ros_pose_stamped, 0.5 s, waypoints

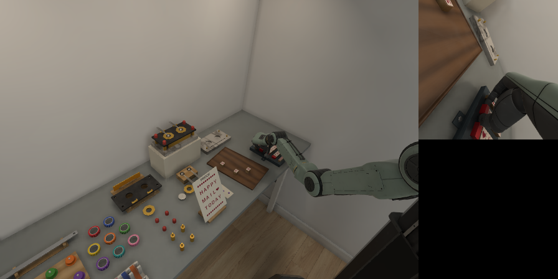R 264 -719 42, -33 -39 -86, 75 -66 1, 12, tips 20 33 149, 21 76 150, 8 54 76, -14 52 68. Base. Camera 572 367 931, 1 -79 -62, -100 -6 5
pose: {position: {x: 0.2637, y: -0.7189, z: 0.0415}, orientation: {x: 0.879, y: 0.399, z: -0.238, w: 0.112}}
gripper: {position: 0.0121}
thumb: {thumb_x: 0.0201, thumb_y: 0.0335, thumb_z: 0.1490}
index: {index_x: 0.0212, index_y: 0.0756, index_z: 0.1504}
middle: {middle_x: 0.0081, middle_y: 0.0537, middle_z: 0.0755}
ring: {ring_x: -0.0140, ring_y: 0.0518, ring_z: 0.0677}
base: {forward: 0.0000, left: 0.0000, turn_left: 0.000}

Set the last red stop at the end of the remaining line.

pose: {position: {x: 0.2637, y: -0.7189, z: 0.0430}, orientation: {x: 0.879, y: 0.399, z: -0.237, w: 0.112}}
gripper: {position: 0.0195}
thumb: {thumb_x: 0.0190, thumb_y: 0.0282, thumb_z: 0.1487}
index: {index_x: 0.0199, index_y: 0.0830, index_z: 0.1497}
middle: {middle_x: 0.0082, middle_y: 0.0502, middle_z: 0.0863}
ring: {ring_x: -0.0133, ring_y: 0.0483, ring_z: 0.0781}
